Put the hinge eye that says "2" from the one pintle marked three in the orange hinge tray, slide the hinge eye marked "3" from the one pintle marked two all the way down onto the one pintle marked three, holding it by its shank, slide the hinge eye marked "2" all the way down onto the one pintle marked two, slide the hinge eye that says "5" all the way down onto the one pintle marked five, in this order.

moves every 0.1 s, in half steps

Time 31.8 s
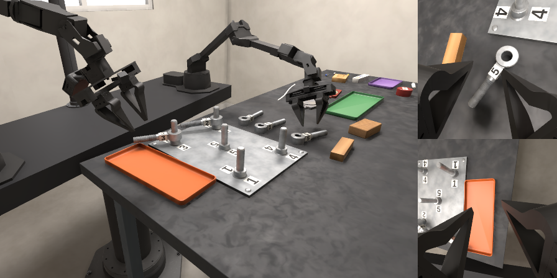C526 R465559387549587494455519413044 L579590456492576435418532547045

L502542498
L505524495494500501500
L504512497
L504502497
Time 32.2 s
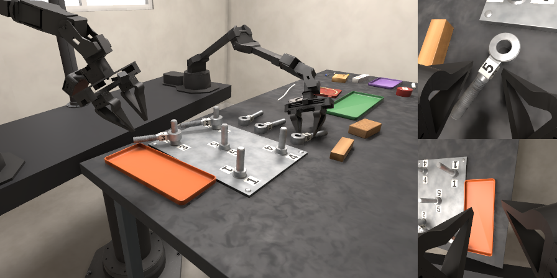C526 R465559387549587494455519413044 L578599457488575435417529548045

L506492497498498498500
hold
hold
L504492497498500498460
L504492497498500498460
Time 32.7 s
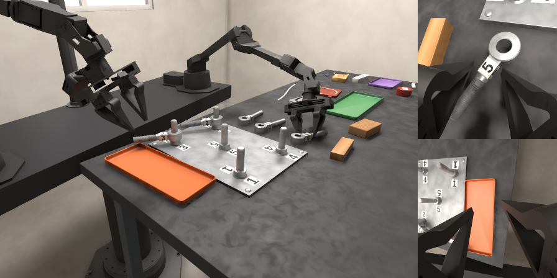C526 R465559387549587494455519413044 L578599457488575435417529547029

L504488497497500496471
hold
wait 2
L509440492493500493500
L514394486488500492500
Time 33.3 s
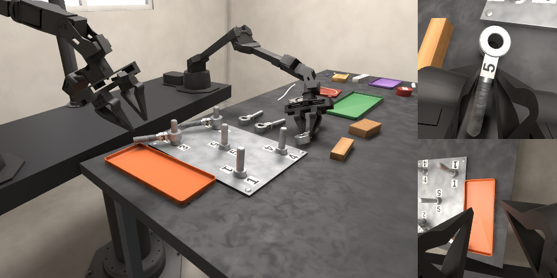C526 R465559387549587494455519413044 L579599456488574434417529547019

L514368486486498490500
L516346485
L514326486
L510314486484500488500
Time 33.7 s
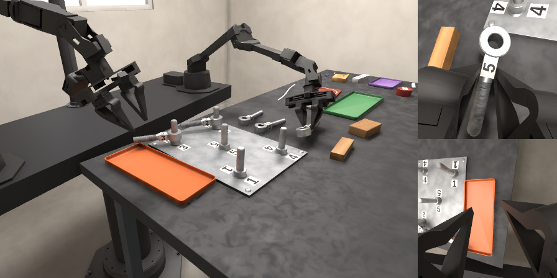C526 R465559387549587494455519413044 L579591457488575435416528547019

L504314485
L493324485484502488500
L484346487486502490500
L473366486488502492500
